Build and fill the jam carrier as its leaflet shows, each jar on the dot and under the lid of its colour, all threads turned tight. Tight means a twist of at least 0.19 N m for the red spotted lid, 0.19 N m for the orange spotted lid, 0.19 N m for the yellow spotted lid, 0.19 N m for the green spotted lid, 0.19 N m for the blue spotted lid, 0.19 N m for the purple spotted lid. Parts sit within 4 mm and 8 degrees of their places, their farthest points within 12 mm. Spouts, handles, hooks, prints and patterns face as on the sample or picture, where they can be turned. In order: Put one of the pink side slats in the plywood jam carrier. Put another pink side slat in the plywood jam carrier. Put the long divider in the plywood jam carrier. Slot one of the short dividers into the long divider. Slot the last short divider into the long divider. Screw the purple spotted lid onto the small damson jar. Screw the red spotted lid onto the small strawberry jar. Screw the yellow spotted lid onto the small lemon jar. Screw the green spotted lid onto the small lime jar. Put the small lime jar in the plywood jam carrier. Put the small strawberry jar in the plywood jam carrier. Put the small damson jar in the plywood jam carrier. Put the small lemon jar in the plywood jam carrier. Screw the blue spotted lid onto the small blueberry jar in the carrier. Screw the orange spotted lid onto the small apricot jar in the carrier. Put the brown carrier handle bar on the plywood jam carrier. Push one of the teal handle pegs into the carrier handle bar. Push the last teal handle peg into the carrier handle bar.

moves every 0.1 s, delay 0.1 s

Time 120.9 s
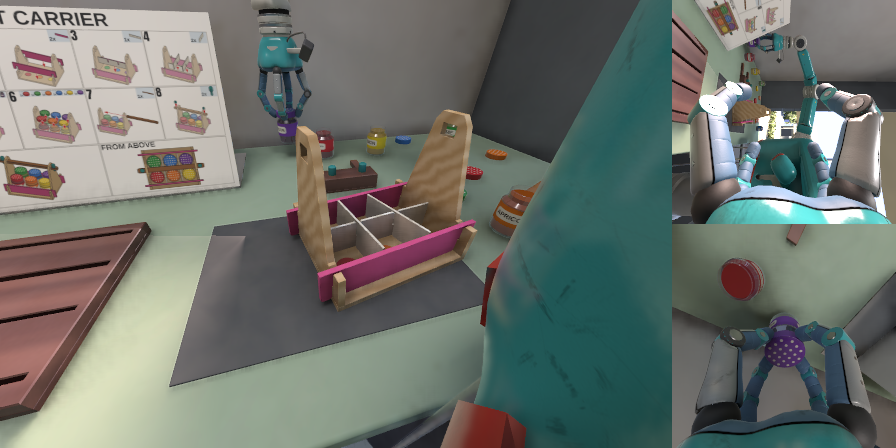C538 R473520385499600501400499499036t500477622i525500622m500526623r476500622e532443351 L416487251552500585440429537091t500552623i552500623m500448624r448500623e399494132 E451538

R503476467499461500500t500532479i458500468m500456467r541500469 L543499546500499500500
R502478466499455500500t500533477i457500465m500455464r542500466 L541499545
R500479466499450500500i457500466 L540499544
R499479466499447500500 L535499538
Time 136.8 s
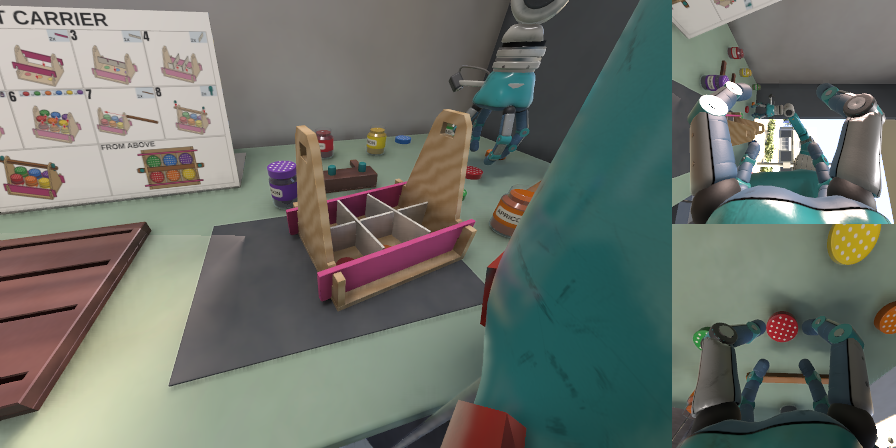C538 R569532357500600500599500487056t500465623i535500623m500535623r465500623e617444316 L446486285552500586439429537091t500552623i552500623m500448623r448500623e384483175 E451538

R499503500
R499505501
R498507501
R498510501
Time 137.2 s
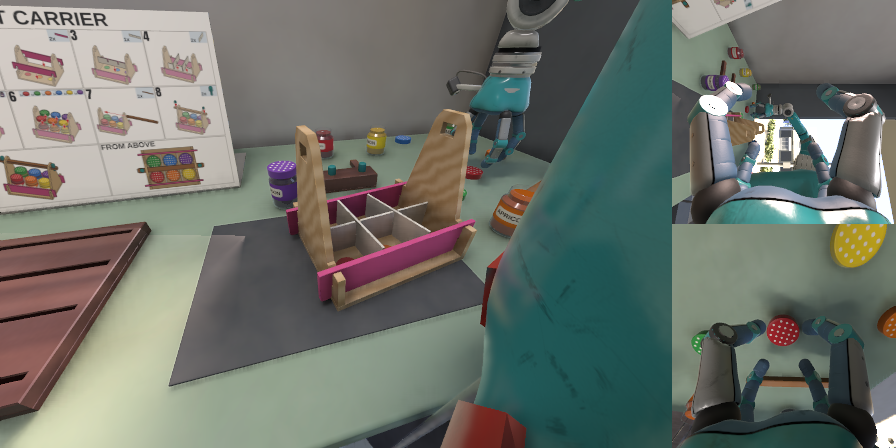C538 R569535358500600500599500487056t500465623i535500623m500535623r465500623e616444317 L446486285552500586439429536091t500552623i552500623m500448623r448500623e384483175 E451538

R499512500500501501500
R499511500
R500509500t500505500i495500500m500496500r504500500e493496509
R500506499t500506500i494500500m500495500e493495508
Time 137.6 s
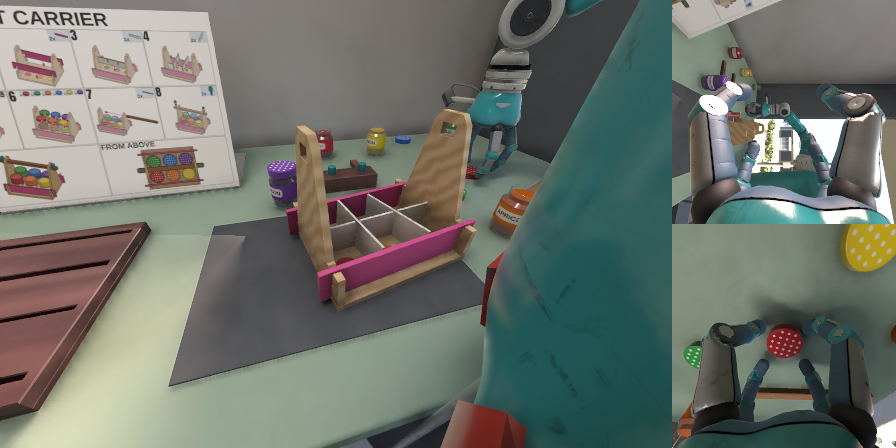C538 R568540358500600500599500487056t500465623i534500623m500535623r466500623e614444321 L446486284552500586439429537091t500552623i552500623m500448623r448500623e384483175 E451538

R500503499t500506500i494500500m500495500r504500500
Rt500506500i494500500m500495500r504500500
Rt500506500i494500500m500495500r504500500
R501499500t500506500i494500500m500495500r504500500
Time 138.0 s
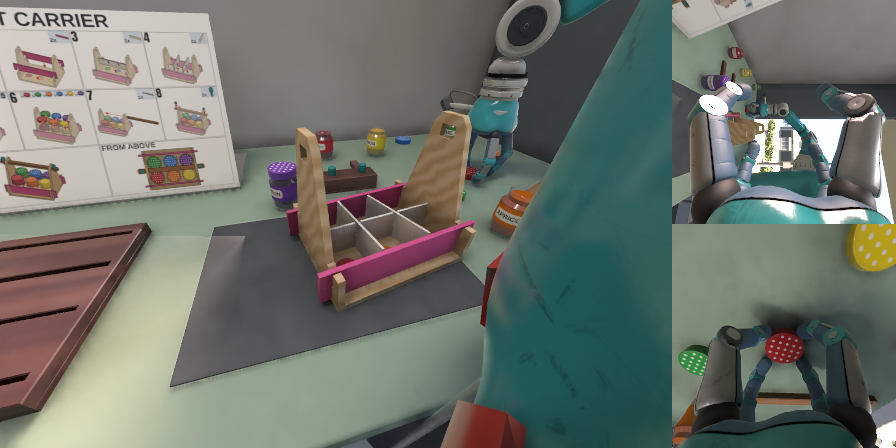C538 R568542358500600500599500487042t500474623i527500624m500529623r470500623e612443323 L446487285552500586439429537091t500552623i552500623m500448623r448500623e385483175 E451538

Rt500501500i497500500m500499500r504500501
Rt500508497i489500496m500490497r509500498
Rt500521489i471500484m500471485r528500486
Rt500532479i458500468m500457470r541500470
R500498500t500534476i456500463m500454464r544500465
